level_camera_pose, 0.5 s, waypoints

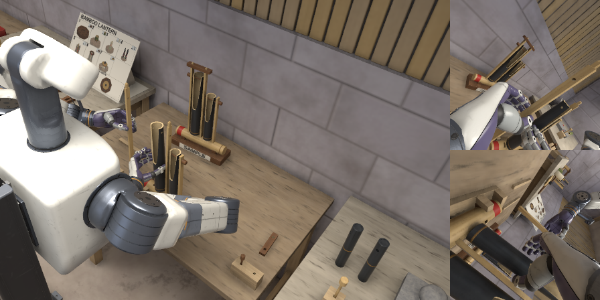R -145 952 1018, 70 0 72, -71 11 69, 55, tips 16 12 125, 21 82 126, 4 81 126, -12 91 122, -27 91 108. L -254 873 1109, 77 4 -64, -64 1 -77, 12, tips 16 -33 124, 21 -59 125, 4 -59 125, -12 -69 122, -28 -71 109. Base. Camera 1133, 7 65 76, 99 -10 0
R464738504570500572429511569055t500500500i500500500m500500500r500500500l500500500 L437718527577504436436501423012t500500500i500500500m500500500r500500500l500500500 B500500500

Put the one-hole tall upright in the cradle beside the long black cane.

R463738504570500571429511570053t498500499i500498499r500490500l500490501 L437718527577504436436501423000t500489497i500505498m500504499
